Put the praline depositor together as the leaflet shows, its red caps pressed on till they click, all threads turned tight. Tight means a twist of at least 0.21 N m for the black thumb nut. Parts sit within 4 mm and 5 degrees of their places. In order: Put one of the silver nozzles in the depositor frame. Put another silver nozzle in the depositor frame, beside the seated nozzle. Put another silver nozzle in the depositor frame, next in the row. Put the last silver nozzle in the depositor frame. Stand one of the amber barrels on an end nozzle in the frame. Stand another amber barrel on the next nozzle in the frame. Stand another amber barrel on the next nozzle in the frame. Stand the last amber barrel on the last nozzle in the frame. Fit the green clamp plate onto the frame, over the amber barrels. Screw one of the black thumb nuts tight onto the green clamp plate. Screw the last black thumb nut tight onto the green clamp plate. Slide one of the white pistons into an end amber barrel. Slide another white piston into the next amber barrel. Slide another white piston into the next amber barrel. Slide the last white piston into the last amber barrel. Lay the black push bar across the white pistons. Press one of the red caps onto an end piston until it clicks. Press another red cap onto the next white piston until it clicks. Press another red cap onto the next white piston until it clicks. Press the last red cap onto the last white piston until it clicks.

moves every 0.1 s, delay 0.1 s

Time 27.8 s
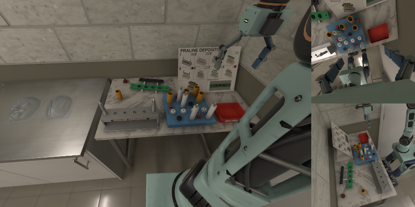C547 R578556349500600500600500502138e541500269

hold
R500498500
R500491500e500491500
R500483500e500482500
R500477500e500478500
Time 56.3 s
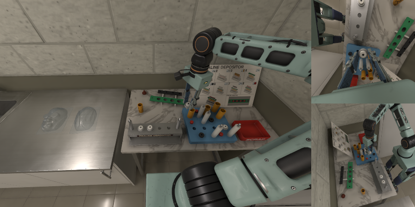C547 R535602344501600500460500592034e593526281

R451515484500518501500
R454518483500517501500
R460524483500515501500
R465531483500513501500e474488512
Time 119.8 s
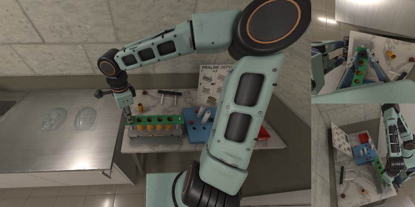C547 R467612331500600500473500596027e546513305

R501500500501556500500
R501500500501555500500e483485474
R500500500500556499500
R500500500500555499500
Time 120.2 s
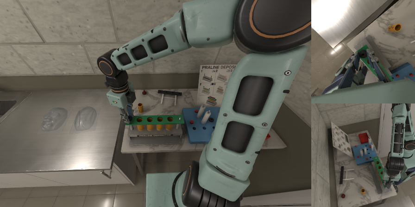C547 R467612331500600500555500584027e538506294

R501500500501555500500
R501500500501555500500e487493484
R501500501501556499500
R501500501500556499500
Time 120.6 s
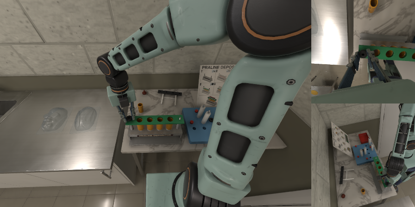C547 R467612331500600500599500514027e532503286

R501500501500555499500
R501500501501556499500
R501500501501556499500
R501500501500556500500
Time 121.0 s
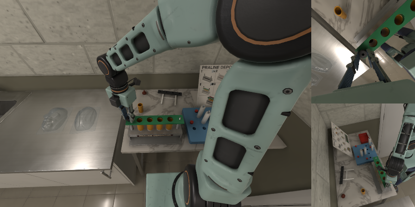C547 R467612331500600500576500435027e528502282

R501500501500551500500e498500497
R501500500500532499500
hold
hold
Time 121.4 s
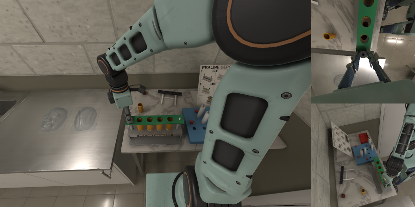C547 R467612331500600500536500407027e527502281

R501500500500500500500
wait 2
R501500500500498499510
R501500500500494499500
R501500500500476500500
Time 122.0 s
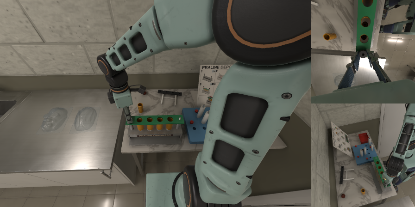C547 R467612331500600500538500407031e527502281

R500500500500457500500
R500500500500447500500
R499500500500444500500e507502509
R500500500500444500500
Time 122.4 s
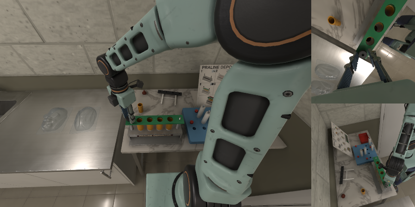C547 R467612332500600501586500449037e529502283

R500500500499444500500
R500500500499445500500
R500500501500445500500e511505514
R500500500500444500500
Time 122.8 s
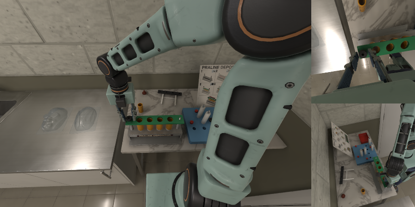C547 R467612332500600500595500531037e533504288

R500500500500445500500
R500500499500444499500e516510521
R500500500500443499500
R500500501499445500500
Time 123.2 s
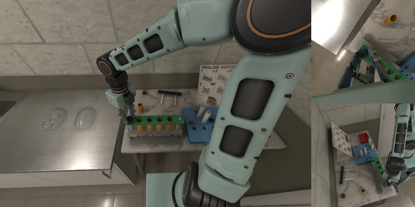C547 R467612331500600501540499592037e540508296

R500501500499445500500e519518528
R500501500500445500500
R500500500500444500500
R500500499500444499500
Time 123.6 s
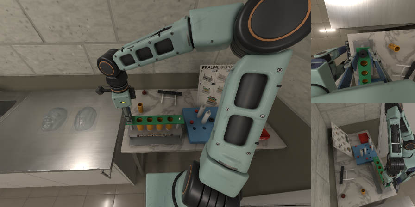C547 R467612331500600501458499591037e548516308

R500500500500444499500e513526530
R500500500499445500500
R500501500499445500500
R500501500500445500500
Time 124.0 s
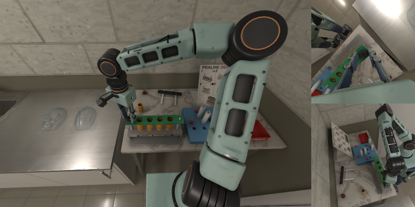C547 R467612331500600500404500529037e553528320

R499500499500445500500
R500500500500445499500e503528522
R500500500500445499500
R500500500500444500500
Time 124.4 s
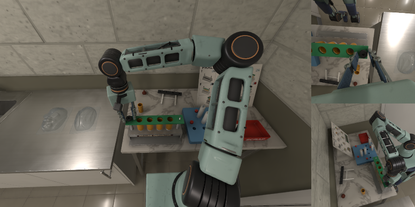C547 R467612331500600500415500448037e554539330

R500500500500448500500e500526516
R500501500500468500500
R499501500500489500500
hold
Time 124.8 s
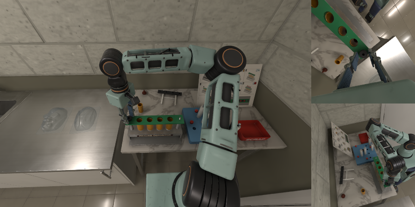C547 R467612331500600500460500408037e555547334

hold
R500500500500501500485
R500500500500506500500
R500500500500524500500
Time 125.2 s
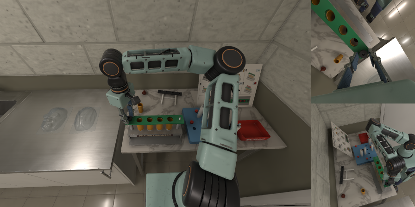C547 R467612331500600500459500409031e555546334

R501500500500543500500
R501500500500553500500e500475484
R501500500500556500492
R501500500500555500500
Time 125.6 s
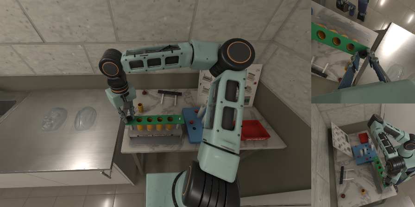C547 R467612331500600500412500453027e554536327

R501500500500556500504e495473479
R501500500500557500500
R501500500500555500500
R501500500501556500500
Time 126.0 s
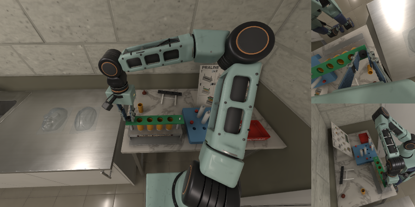C547 R467612331500600500406500534027e552524317

R501500500501554499500e488476474
R501500500500539499500
R501500500500526500500
R501500500501520500500
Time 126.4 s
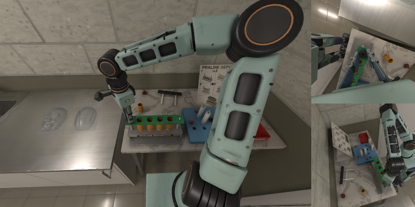C547 R467612331500600500449500586027e548516309

R501500500500519500500
R501500500500518499500
R500500500500521499500
R501500500500533500500
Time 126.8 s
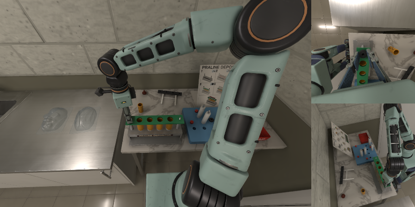C547 R467612331500600500476500597027e545512304

R501500500501547500500e486485478
R501500500500554499500
R501500500500556499500
R501500500501555499500
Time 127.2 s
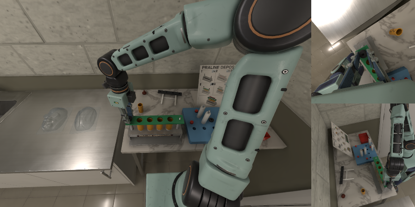C547 R467612331500600500546500589027e538506294

R501500500501555500500e485492481
R501500500501556499500
R501500500500555499500
R501500500501555500500
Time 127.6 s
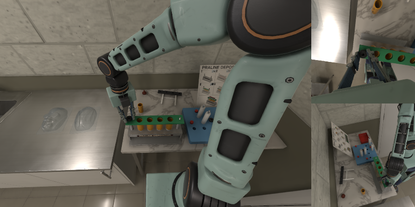C547 R467612331500600500597500525027e532503286

R501500500501556499500
R501500501500555499500
R501500501500556500500
R501500500500555500500e496500496
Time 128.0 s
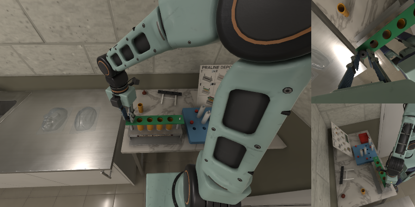C547 R467612331500600500582500443027e528502282

R501500500500551499500
R501500500500532499500
hold
R501500500500502500500
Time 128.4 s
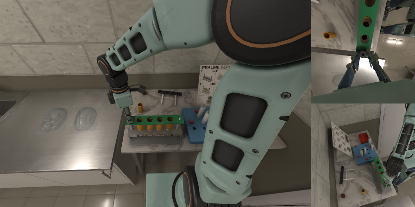C547 R467612331500600500537500407027e527502281

hold
hold
R501500500500498499510
R501500500500493499500
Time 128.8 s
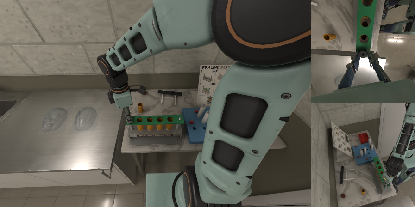C547 R467612331500600500536500407027e527502281

R500500500500475500500
R500500500500457500500
R500500500500447500500
R500500500500446500500e508502509
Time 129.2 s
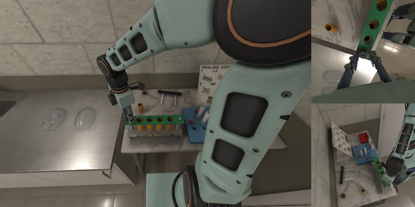C547 R467612332500600501574500432037e528502282

R500500500499445500500
R500500500499444500500
R499500500500443500500
R500500500500444500500
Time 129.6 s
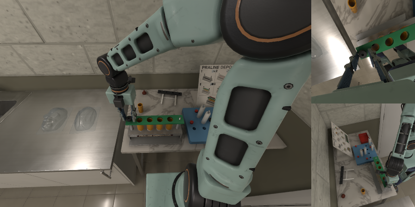C547 R467612331500600500599500510037e532503286

R500500500500445500500e513507516
R500500500500445500500
R501500500499445500500
R500500500499445499500e517512525
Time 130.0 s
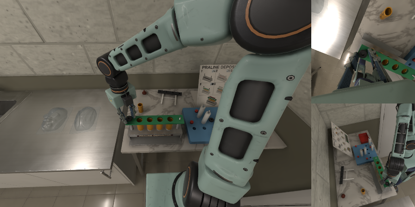C547 R467612331500600501559500581037e538506293

R500500501500444500500
R500501501500445500500
R500501499500444500500e517520529
R499500499500444500500
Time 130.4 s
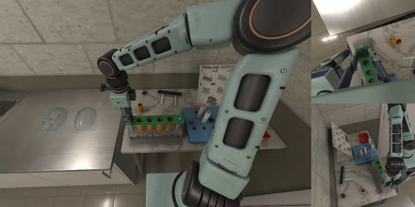C547 R467612332500600500478500597037e546514305

R500500500500445500500
R500500500500445499500e512525529
R500500500500445499500
R500501500500445500500
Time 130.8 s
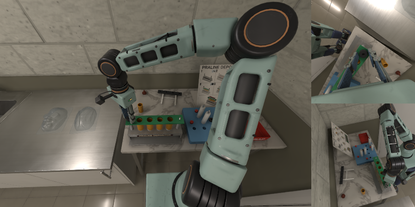C547 R467612331500600501412500548037e552524317

R500501500500445500500
R500500500500444499500e504529524
R499500500500445499500
R500500500499446499500
